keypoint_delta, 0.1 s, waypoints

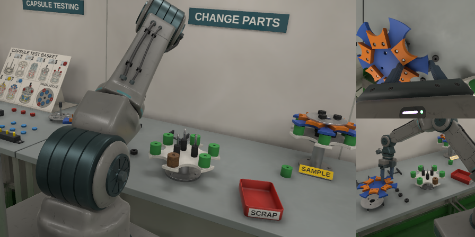R -176 352 1043, -25 97 -3, 96 26 11, 68. Base. Camera 476, 3 30 95, 100 -8 0

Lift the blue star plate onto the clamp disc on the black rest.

R478522508536510506459490498 B500500500
